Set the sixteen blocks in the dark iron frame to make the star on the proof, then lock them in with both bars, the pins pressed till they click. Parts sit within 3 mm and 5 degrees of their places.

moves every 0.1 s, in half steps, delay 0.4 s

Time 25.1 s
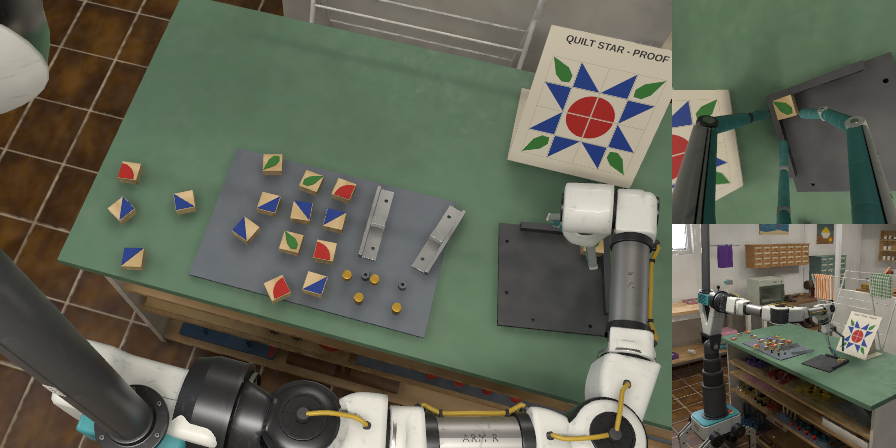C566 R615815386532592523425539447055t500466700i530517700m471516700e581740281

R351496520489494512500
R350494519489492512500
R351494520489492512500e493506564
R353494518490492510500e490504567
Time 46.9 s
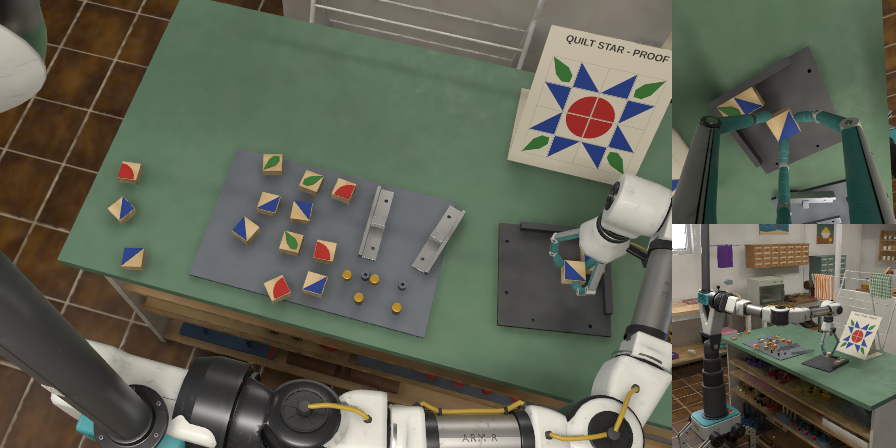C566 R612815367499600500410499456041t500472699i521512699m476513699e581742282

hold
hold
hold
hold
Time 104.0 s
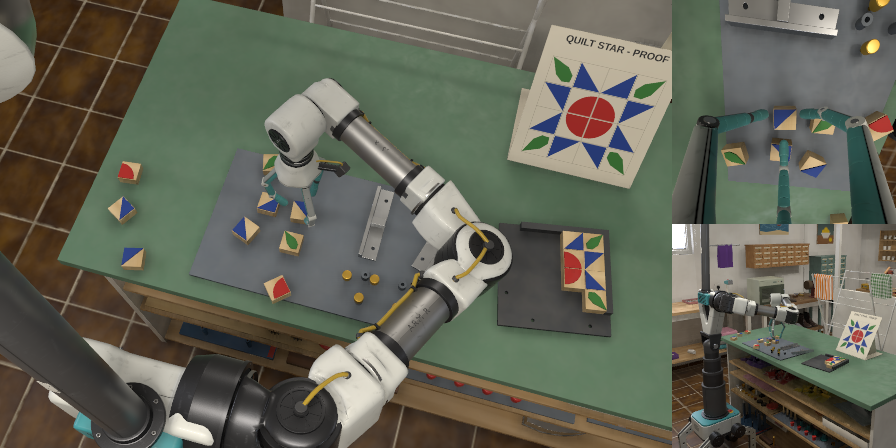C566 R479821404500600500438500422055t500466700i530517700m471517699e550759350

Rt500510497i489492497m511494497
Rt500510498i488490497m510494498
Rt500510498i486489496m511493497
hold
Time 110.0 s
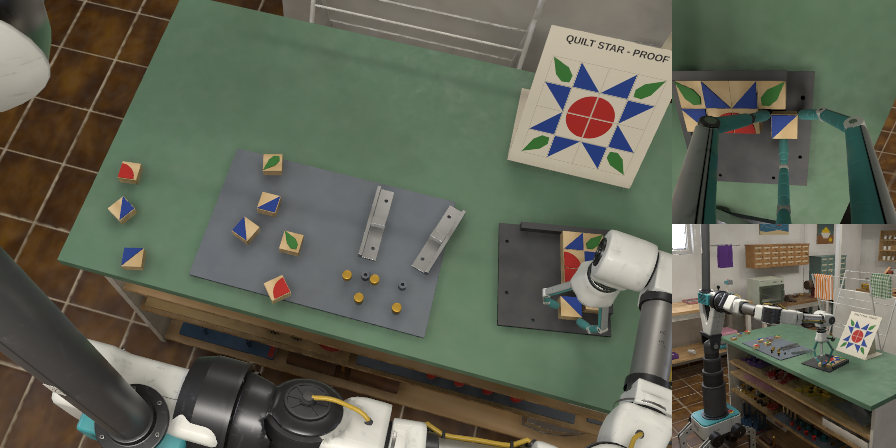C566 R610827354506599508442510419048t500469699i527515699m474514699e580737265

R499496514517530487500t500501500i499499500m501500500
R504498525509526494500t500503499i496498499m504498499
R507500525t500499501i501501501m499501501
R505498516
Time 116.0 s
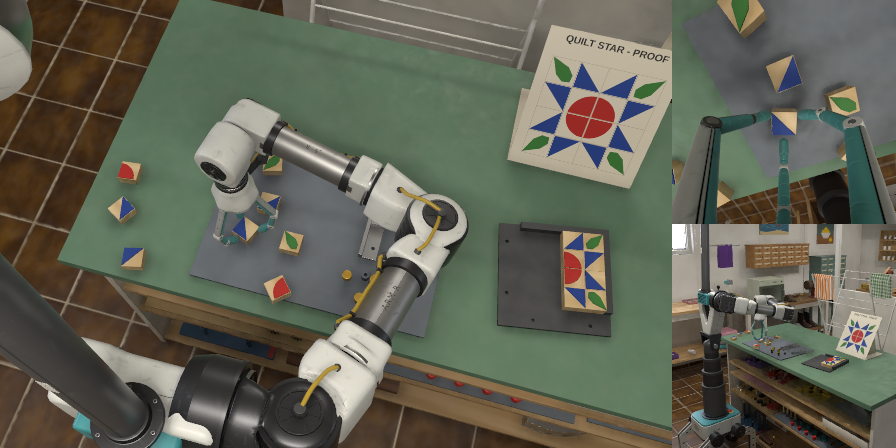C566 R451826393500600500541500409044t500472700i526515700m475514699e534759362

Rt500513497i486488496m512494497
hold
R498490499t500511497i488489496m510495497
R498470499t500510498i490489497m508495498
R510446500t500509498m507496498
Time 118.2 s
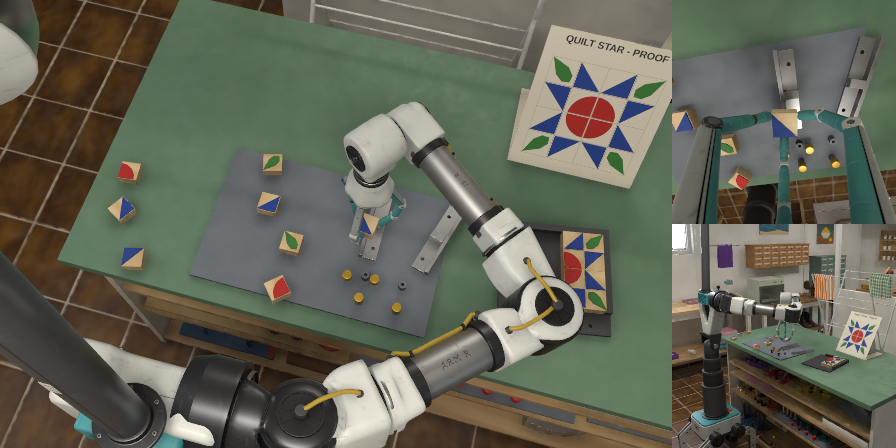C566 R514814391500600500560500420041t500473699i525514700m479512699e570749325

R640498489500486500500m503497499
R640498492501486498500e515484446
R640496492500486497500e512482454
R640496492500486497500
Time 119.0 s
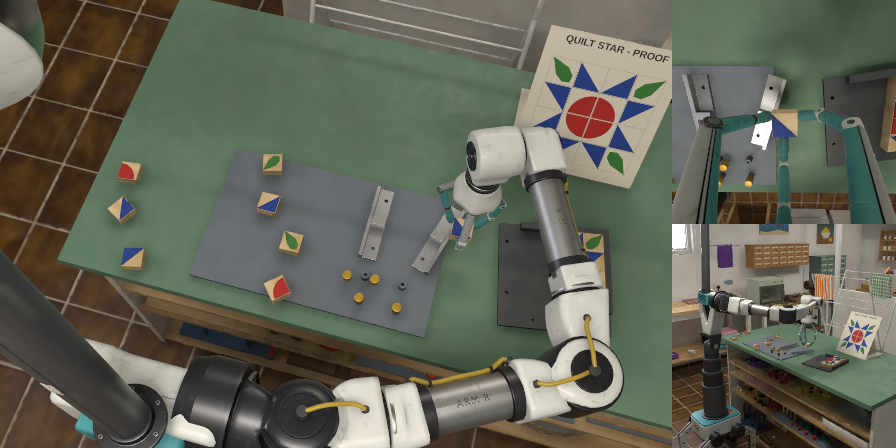C566 R558814389500600500571500430041t500473699i525514700m479512699e579745302

R616502491501486498500
R593510492501488498500
R564516495501490498500
R535516496
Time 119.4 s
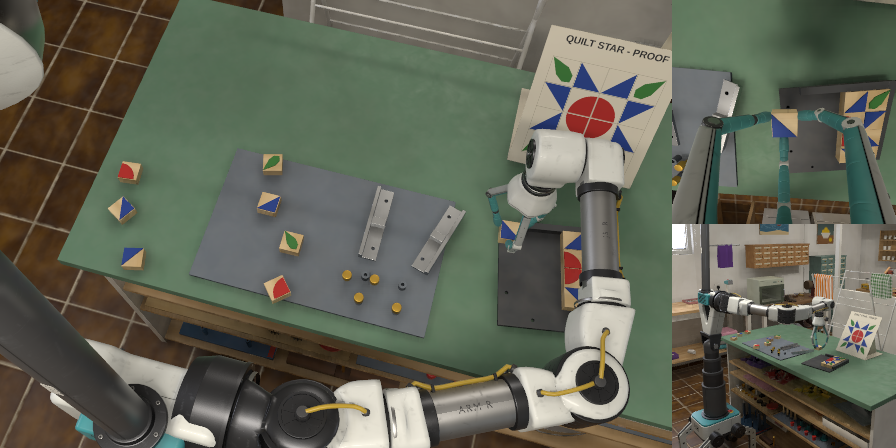C566 R584814388500600500577500436041t500473699i525514700m479512699e580743298

R514512498
R501506498
hold
hold
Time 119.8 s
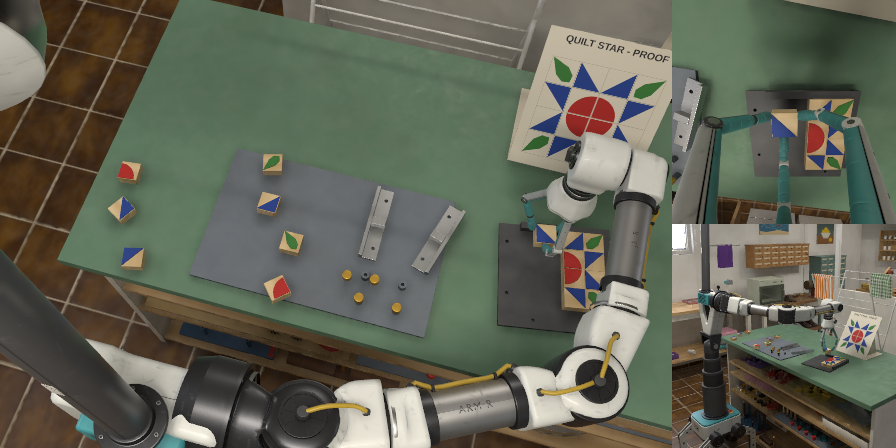C566 R599816387499600500581501442041t500473699i525514700m479512699e580744299

hold
R496510502500502500500t500511497i488489496m504496498
R494526505t501513497i486487496m507494498
R494540505i485487495m508494498
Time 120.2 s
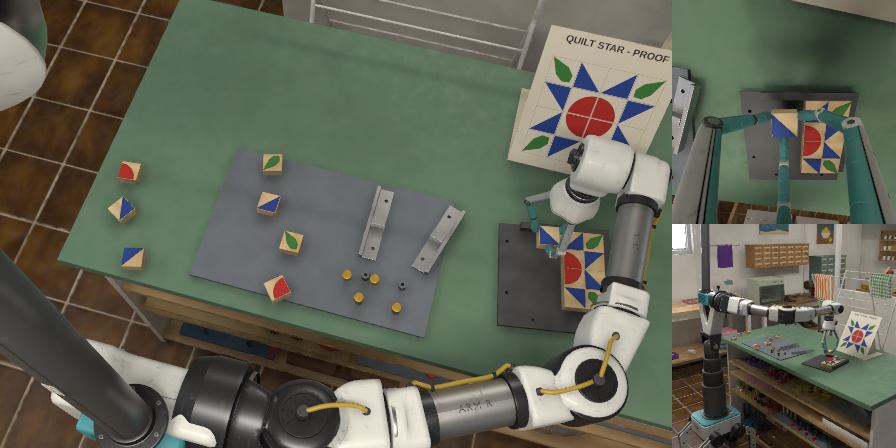C566 R600818387500600500582500442041t500473699i525514700m479512699e580744299

R496542502498502499500i486487495
R498534499
R497524498t500509498i490490497m506496498
Rt500503499i497497499m502499499
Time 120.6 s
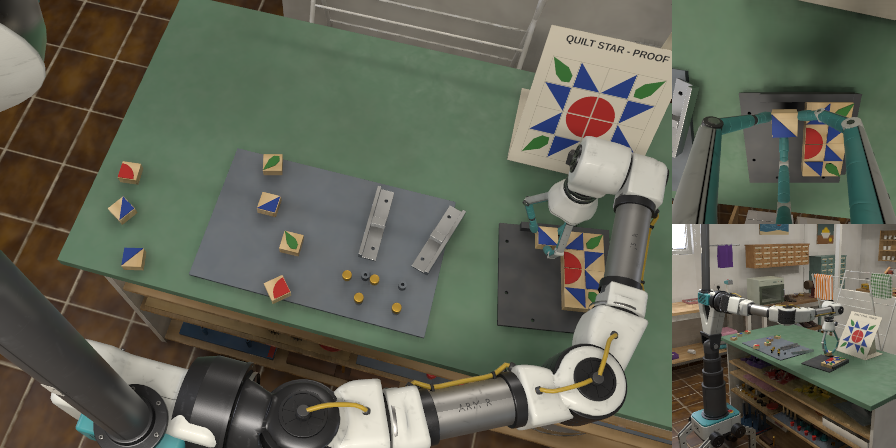C566 R600820387500600500581500442040t500474699i525514700m479512699e579745300

Rt500499500i501500500m499500500
Rt500499500i501501500m499501500
Rt500498500i501501500m498501500
Rt500498500i502501500m498501500
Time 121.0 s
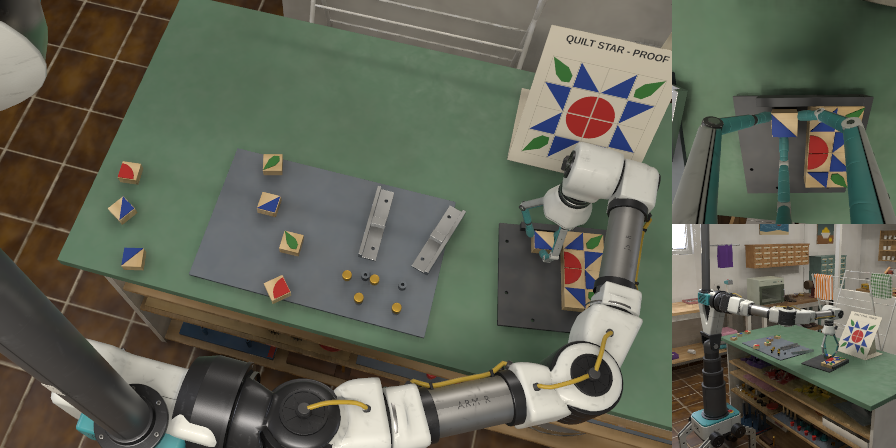C566 R600826388500600499581499441040t500473699i525514700m479512699e579747301

Rt500498500i502501500m498501500
Rm497501500
R497496498501500498500i500499500m497502500
R495496496508498486500i499499500m497502500
R494494495513496472500t500499500
R489492492518496459500
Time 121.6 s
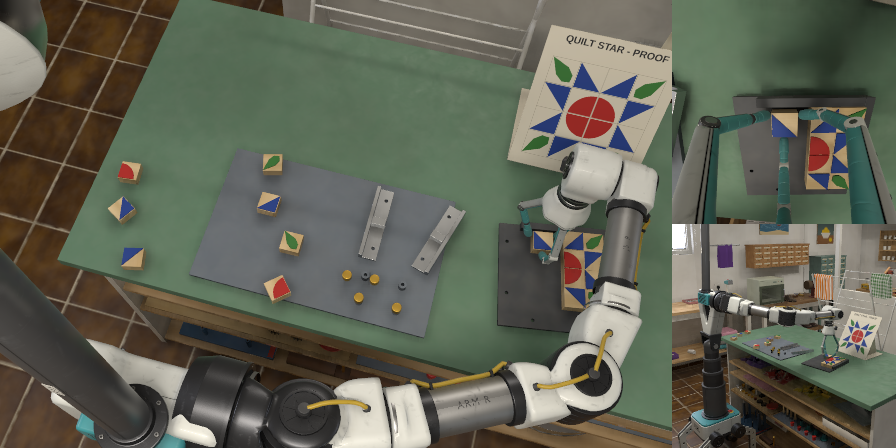C566 R600827388500600499581499441047t500470699i528517700m476514699e579747301

R485490494520496455500t500503500i497499500m502499500
R484490495520494455500t500505500i495497500m504498500
R488492496520488460500
R500494497517476470500t500501500i498498499m501499500
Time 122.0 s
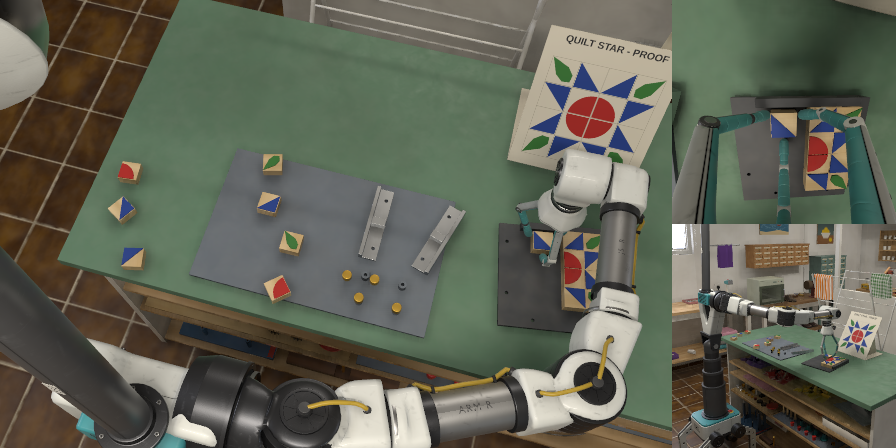C566 R600827388509600504581495442050t500469699i527516700m473516699e580746298

R513496499511468481500t500506499i493496498m507496499
R522498501506474492500t500501500i498499500m501499500
R522500504t500505499i494497499m505497499
R516498505500494500500t500506498i492496498m507496498
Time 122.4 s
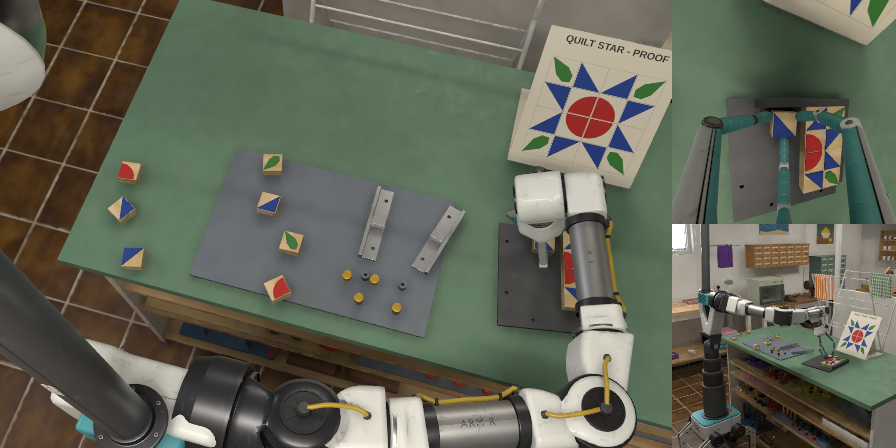C566 R600825388532593516581482444041t500473699i523513700m476514699e581744289

Rt500503499i496498499m504498499
R503496502t500502500
Rt500501500i502501501
Rt500501500i502501501m503500500
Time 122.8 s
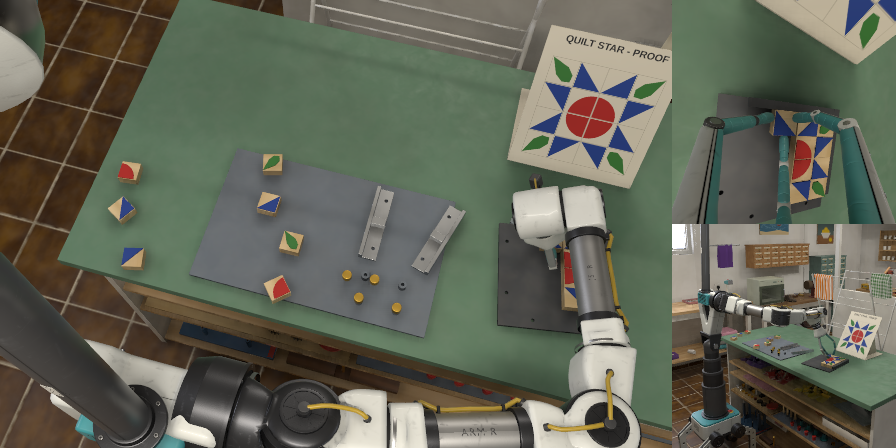C566 R604825389535591523586479454032t500477699i517510698m479512699e581743283

Rt500501500i503501501m503501500
Ri503502501
Rm503501500
R495494496t500501500i500501500m501500500
R487488491t500501500i498499500m500499500
R481470486502502501500t500499500i500499500m499500500
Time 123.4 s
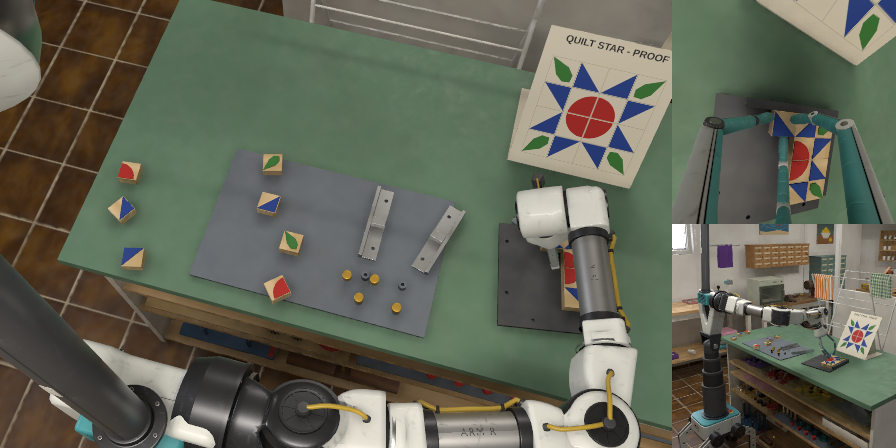C566 R604825389534591523587479455032t500476699i516509698m478512699e581743284

R477442488502506501500t500498500i501500500m498500500
R457428488502514507500t500493500i509505500m495504500
R422436485506528512500t500492500i511507500m494505500
R388456480507538518500i510506500
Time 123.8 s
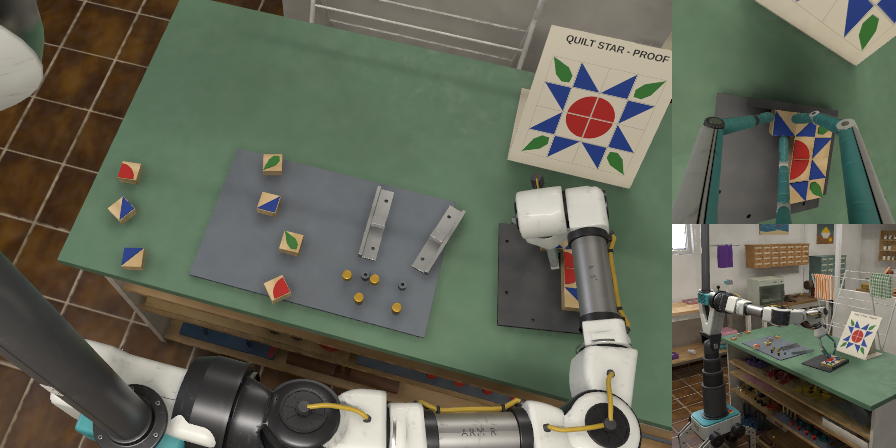C566 R604825388534591524587479455033t500476699i517510699m477512699e581743283

R366476476507544520500t500497500
R359488476507546520500
R356494476506546522500e499500524
R357496474505546521500
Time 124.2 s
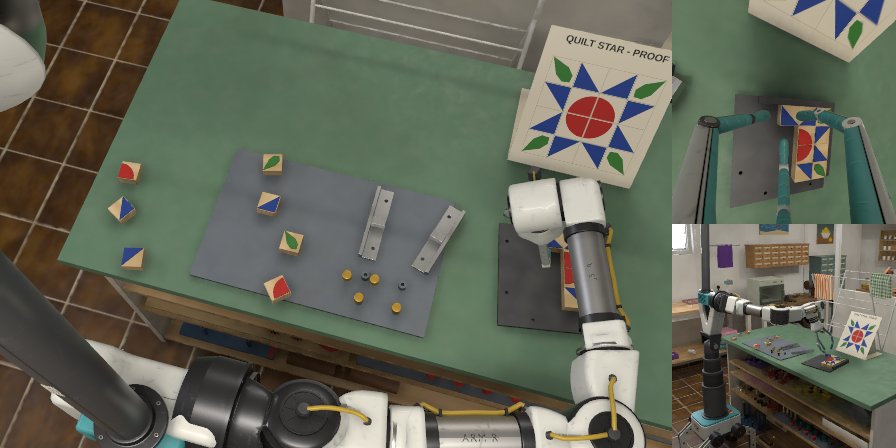C566 R596815386533592523583484446050t500468699i526515699m472516699e581741281

R356496473505548521500
R356496473503548520500
R356496473503548520500
R356496473503548520500
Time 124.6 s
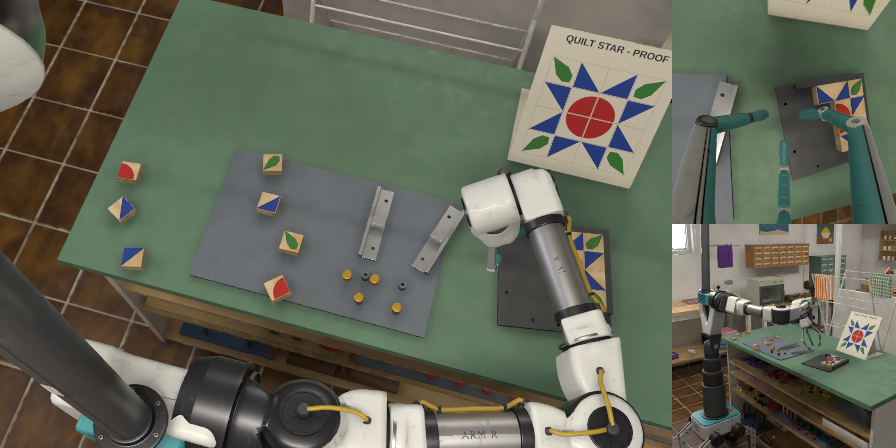C566 R573814382527594519568495427055t500466699i529517699m471517699e581741283

R357498474503548517500
R356498473503550517500e488516571
R357498474500550517500
R357496474500550517500
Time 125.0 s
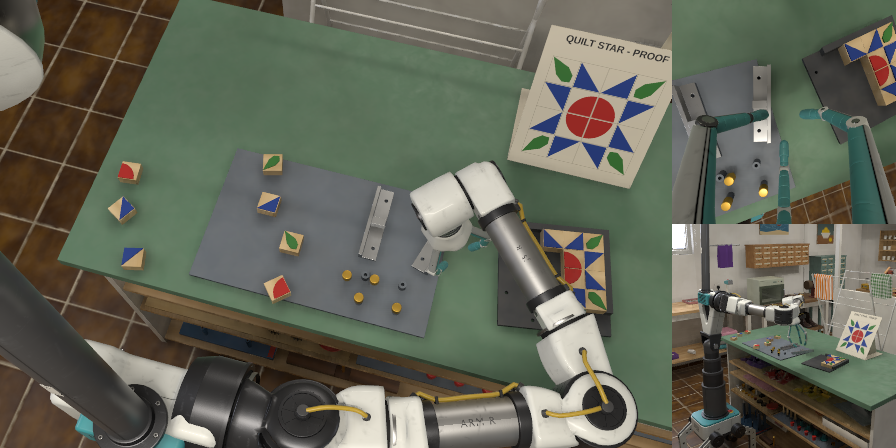C566 R553813378522596516549503413055t500466699i529517699m471517699e581743290

R356496473498550516500
R356496473498550516500
R355496475497550515500
R356498473497550515500
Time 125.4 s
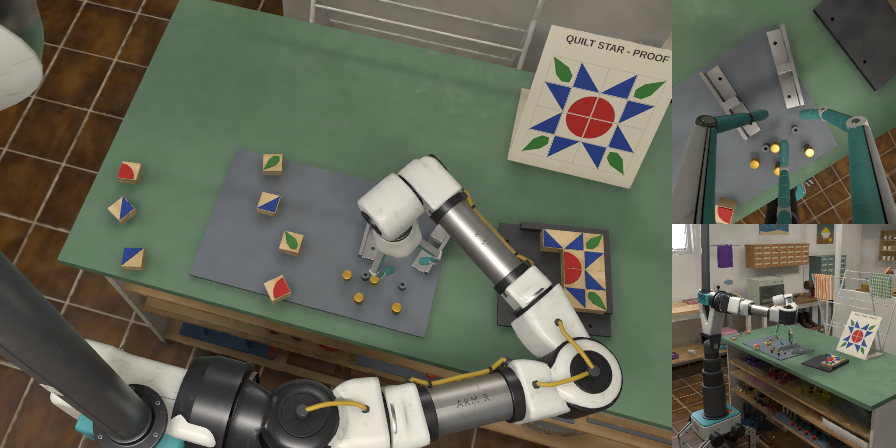C566 R526814373516598511520508402055t500466699i529517699m471517699e579746302

R357498474498550513500e443530602
R359498476496550512500e440514602
R363496474496550512500e438500598
R378500477493548512500e442504582
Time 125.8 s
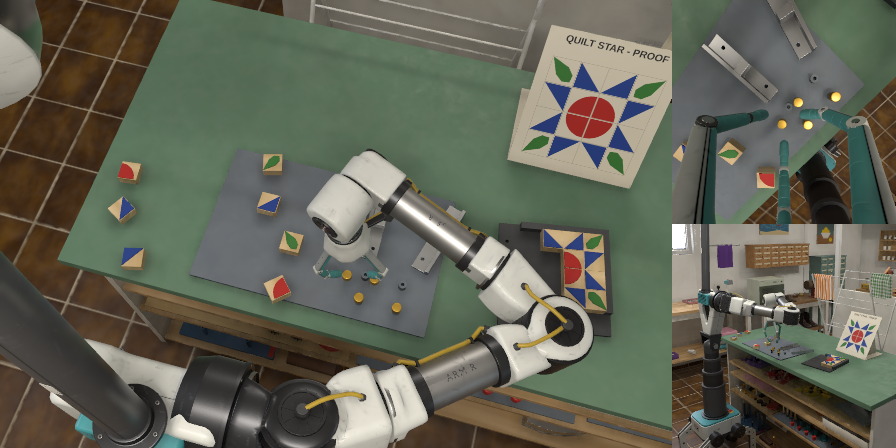C566 R506813369511599507495508400055t500466699i529517699m471517699e573750319

R400506481494546511500
R431512486496538509500
R460514490
R482512494
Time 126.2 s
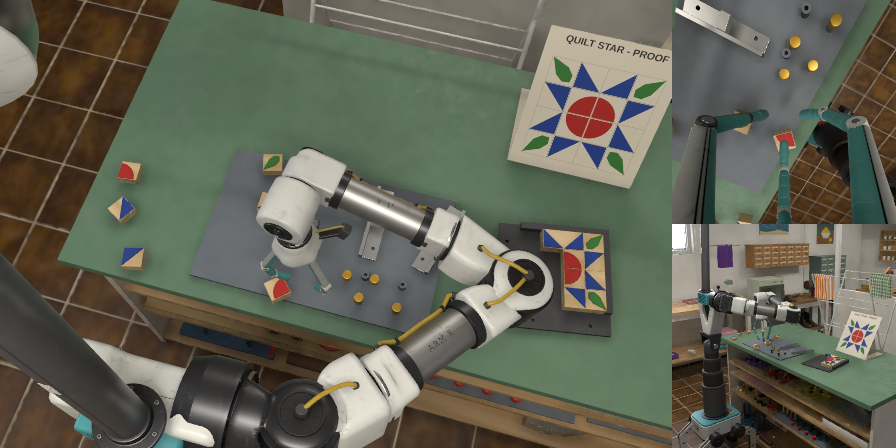C566 R483813365505600503467505406055t500466699i529517699m471517699e562754337

hold
hold
hold
hold
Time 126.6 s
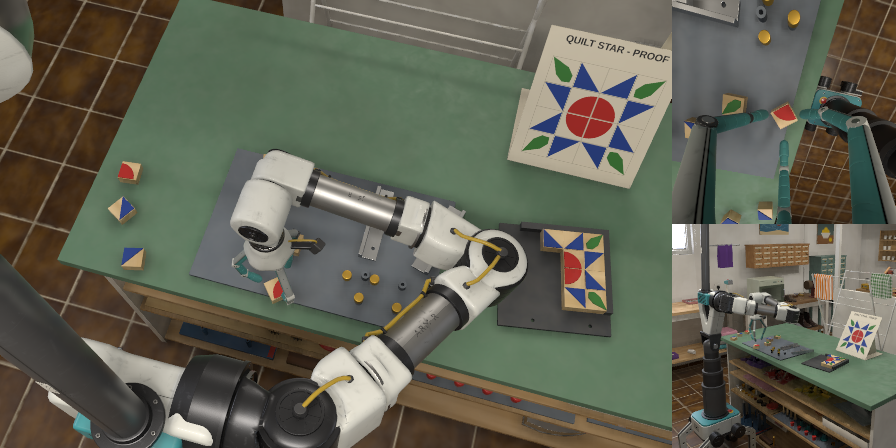C566 R469815362501600500447500415055t500466699i529517699m471517699e555756346

R497518500
R497536500499502502500
R497552500
R498556499t500502500i498499500m502498500
R498546499t500508500i494496500m507496500
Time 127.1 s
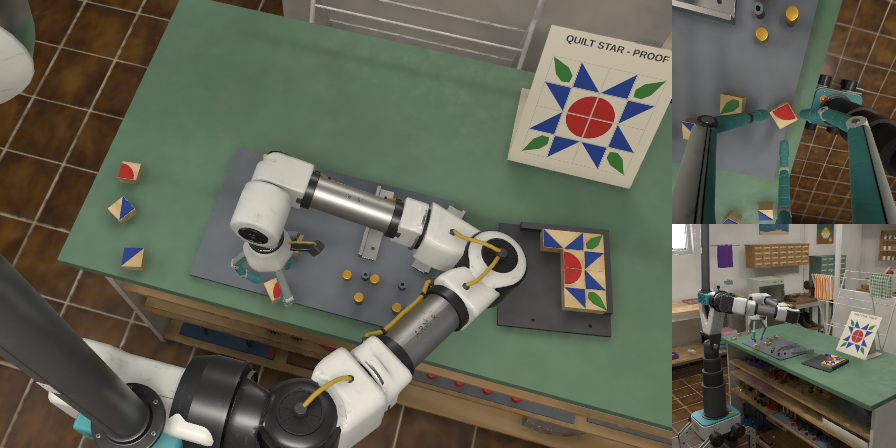C566 R469816362500600500446500416055t500466699i529517699m471517699e555757346

R498534499t500511500i490494500m510494500
R498518499t500501500i499499500m502499500
Rt500503499i496498499m506495498
Rt500507497i493496497m510491496
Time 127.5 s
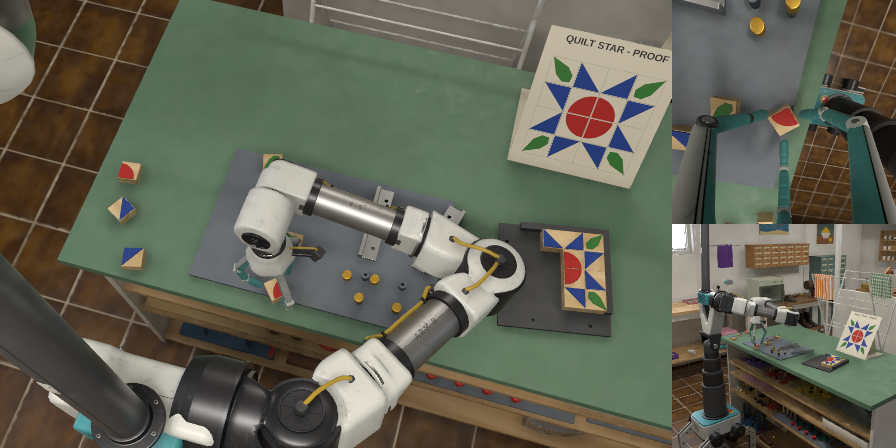C566 R469824362499600499445499416052t500468699i528517699m472516699e555761344

Rt500509497i490494497m511491496
Rt500512497i490494497m513490496
Rm513489496
R497486498t500510499i492496499m511490497
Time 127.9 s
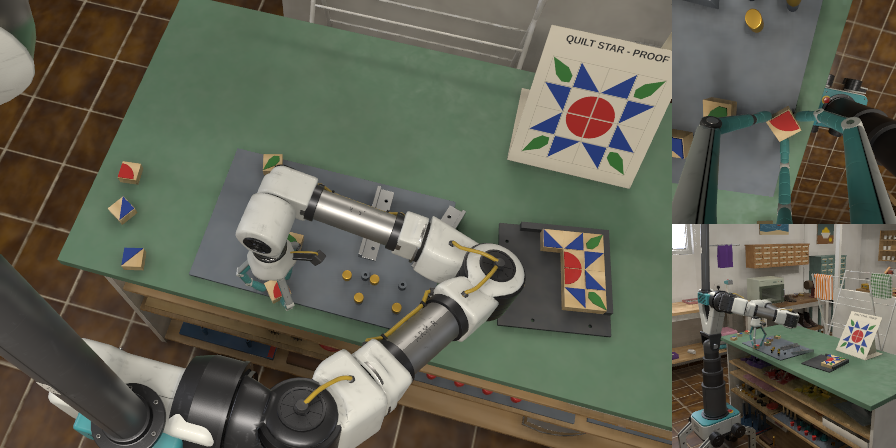C566 R469828362499600499445499416042t500472699i522513698m476515699e555763343

R497466498t500508499i493496499m510490497
R509442502501502498500i494497499m509490498
R532422504501506498500t500508498i495497498m508490497
R565426506500510500500t500507498m508491497
R602444510500514500500
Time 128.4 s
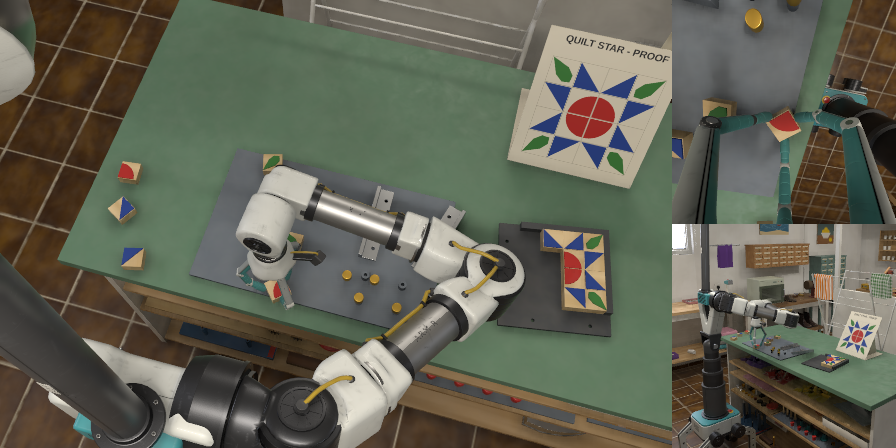C566 R469828362499600499445499416040t500473699i521512698m477515699e555763343

R626470511500516500500i497497499
R641486514500516500500t500507499
R647494513500518497500e572466365
R647496513500518497500m507492498e559466369
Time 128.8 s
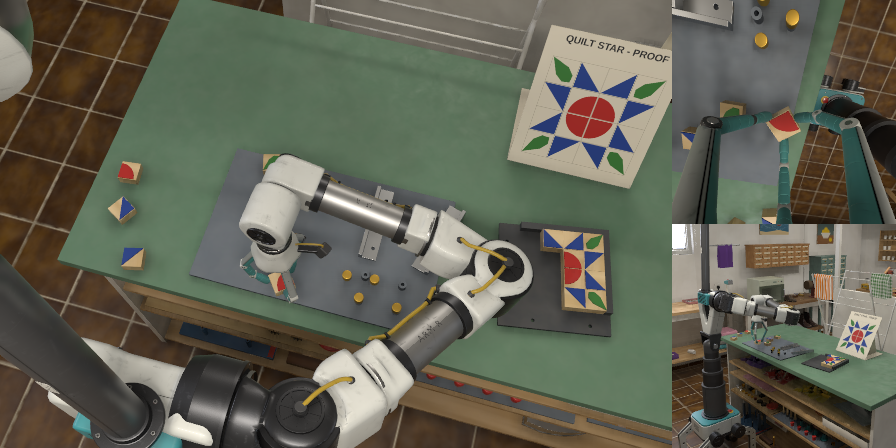C566 R472819363500600500444500417040t500473699i520512698m476514699e558757341

R645496515500518497500e550466375
R645496515501516498500
R645496515501516498500
R647496513501516498500
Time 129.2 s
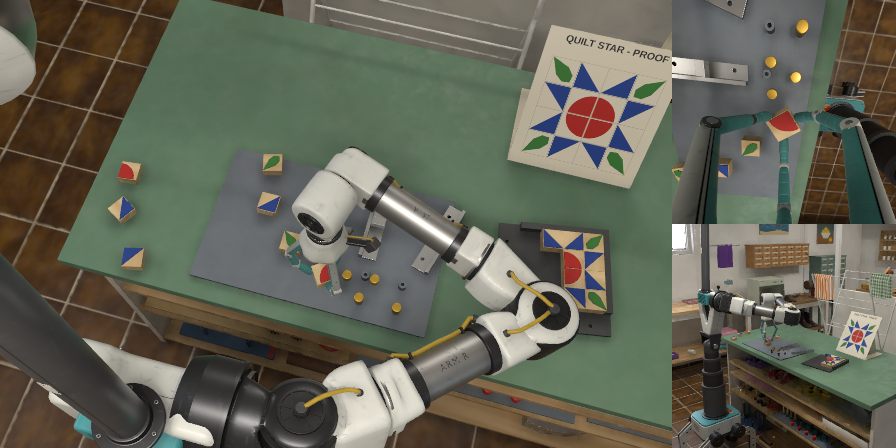C566 R495814365499600500436499423040t500472699i521512698m476514699e572752322

R647496513501518498500
R647498513501518498500
R645496515501518498500i498498500m507491498
R645496515501518498500
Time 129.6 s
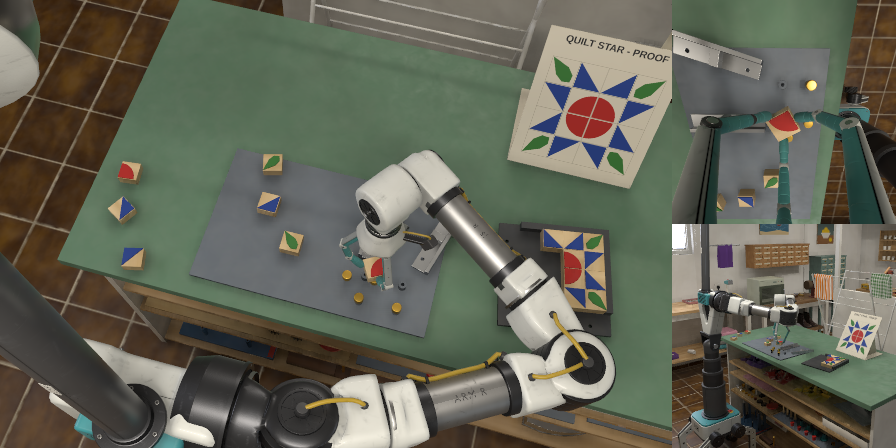C566 R519814368499600500429499430040t500472699i521512698m476514699e579747303

R645496515500518497500
R647498513500518497500
R647496513501518498500
R647496513502518497500
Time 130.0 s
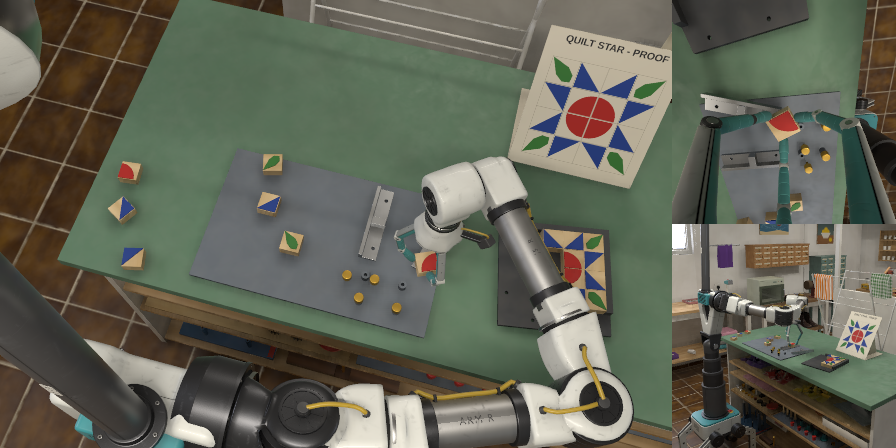C566 R543814371499600500422499437041t500472699i521512698m476514699e581744291

R642496513502516497500
R638496512501516496500e500496517
R621502512500516497500
R597510510501516498500
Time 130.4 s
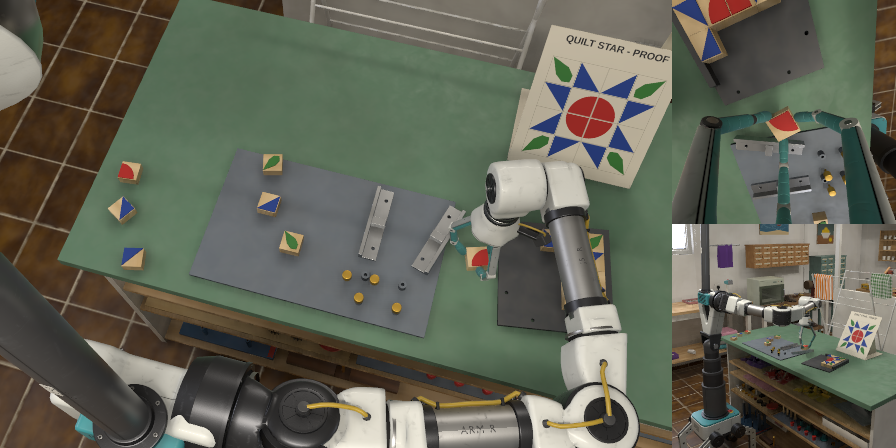C566 R564813373499600499417499444041t500472699i521512699m476513699e581743286

R567516507501514498500
R538516503
R514510501
hold
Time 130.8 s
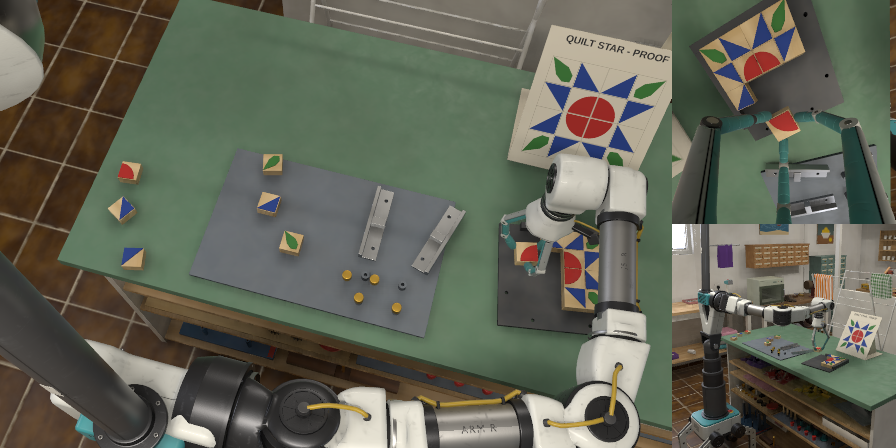C566 R588813376500600500412500452041t500472699i521512699m476513699e581743287

hold
R497498498
hold
hold
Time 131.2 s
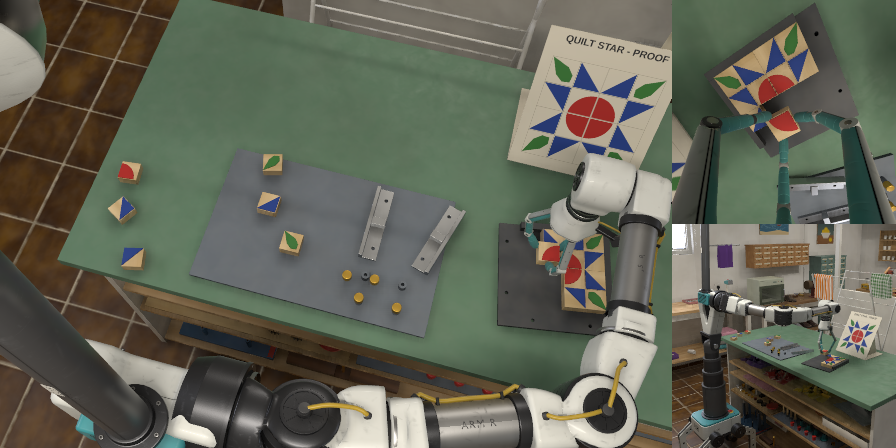C566 R599816377500600500409500458041t500472699i521512699m476513699e581743290

R497516500500498500500t500512497i494495498m511489496
R497536500t500513497i493494498m512488496
R497550500
R496550499500498500500t500512497m513488496
R496536499
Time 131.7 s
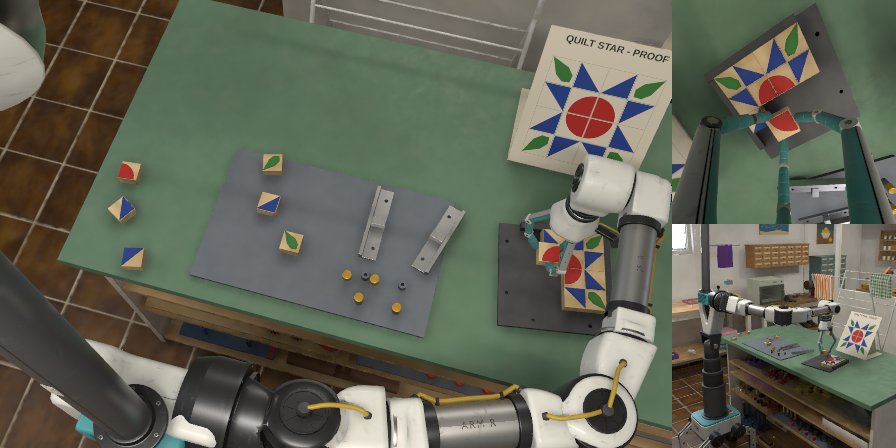C566 R599817377500600500409500459041t500472699i521512699m476513699e581743289

R497524498t500509498i495496498m509491497
Rt500503499i498499499m503497499
Rt500499500i500501500m499500500
Rt500499500i501501500m499501500
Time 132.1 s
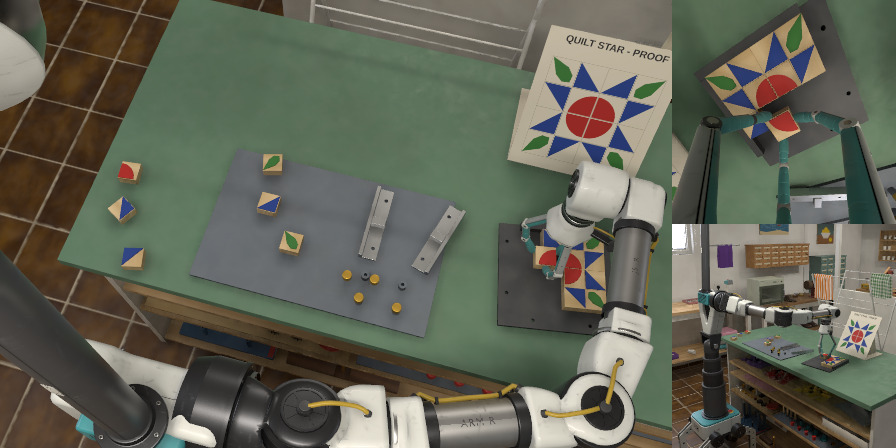C566 R599823378500600500409500458040t500472699i520511699m476513699e581745290

R498498499t500499500i502501500m498501500
Rt500498500i503501500m498501500
Ri502501500
Rt500499500i502501500
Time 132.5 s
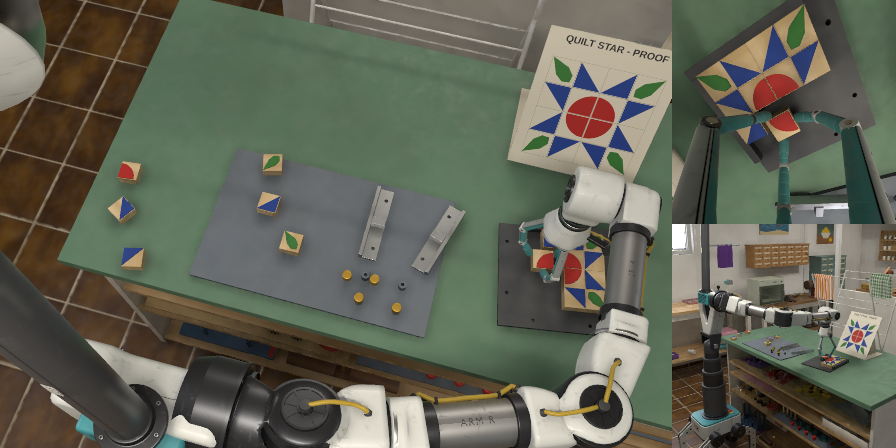C566 R599827378500600500410500457042t500471699i521512698m475514699e581746290

R497496498501500498500i503502500
R494494498508502486500i503502501
R491492496514502471500
R488490493520502460500
R486488492520500455500t500502500i498499500m503499500
R485490494520494455500t500504500i496498500m505498500
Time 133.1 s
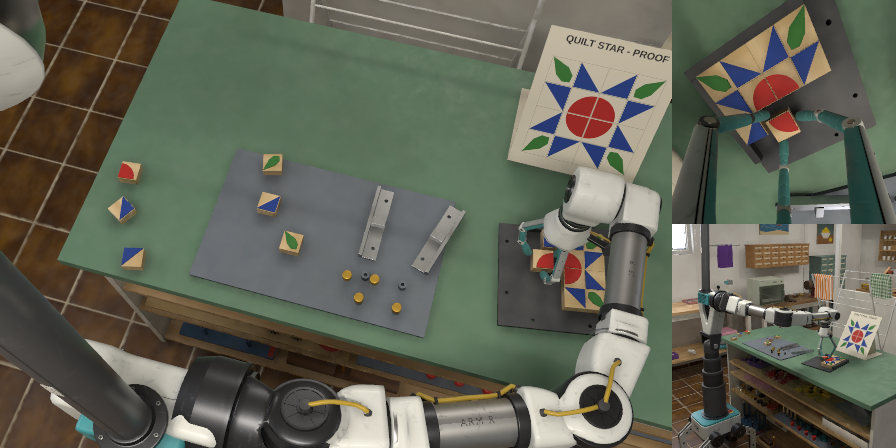C566 R599827378500600500410500457048t500469699i525514699m473516700e581746290

R488492496520486460500t500504500i496498500
R498494499517476470500t500501500i497499499m503498499
R512496501511468481500t500506499i492495498m508495498
R520498503506474492500t500501500i499499500m501499500
